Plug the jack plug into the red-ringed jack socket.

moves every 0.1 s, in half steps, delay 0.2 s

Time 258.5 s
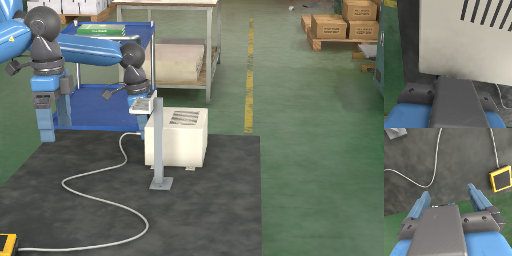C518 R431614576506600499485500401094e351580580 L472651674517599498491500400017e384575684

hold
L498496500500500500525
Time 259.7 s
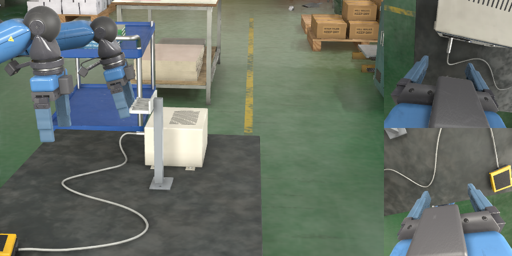C518 R430614576507600499485500401094e351580580 L456628675530595497492500400094e359580687

L494496501500500498500
hold
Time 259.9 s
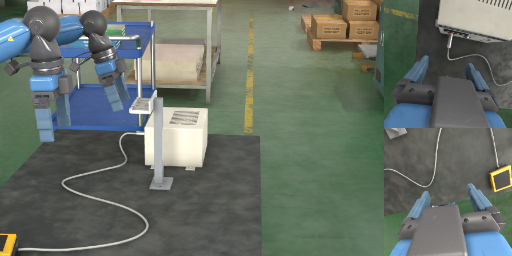C518 R430614576507600499485500401094e351580580 L454627676531595497492500400094e357580687

hold
hold
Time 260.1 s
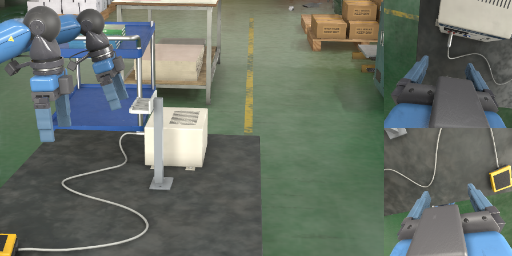C518 R431614576507600499485500401094e351580580 L454627676531595497492500400094e357580687

hold
hold
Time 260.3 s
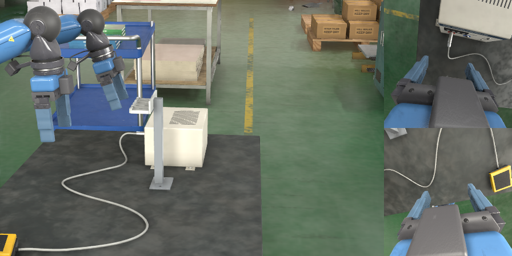C518 R430614576507600499485500401094e351580580 L454627676531595497492500400094e357580687

hold
hold
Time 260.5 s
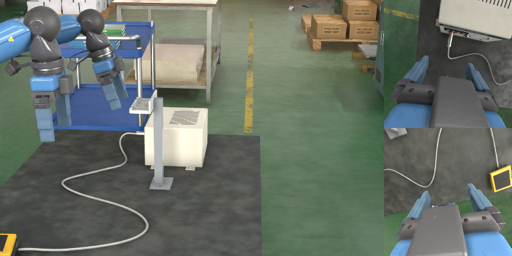C518 R430614576507600499485500401094e351580580 L454627676531595497492500400094e357580687

hold
hold
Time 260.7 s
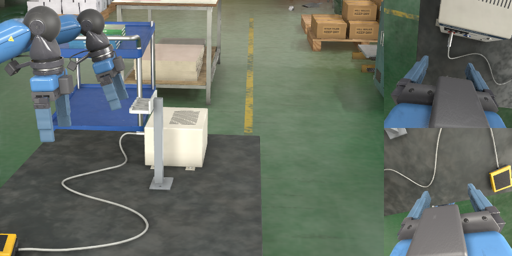C518 R430614576507600499485500401094e351580580 L454627676531595497492500400094e357580687

hold
hold
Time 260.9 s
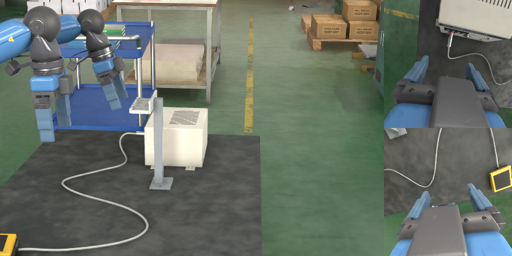C518 R430614576507600499485500401094e351580580 L454627676531595497492500400094e357580687

done
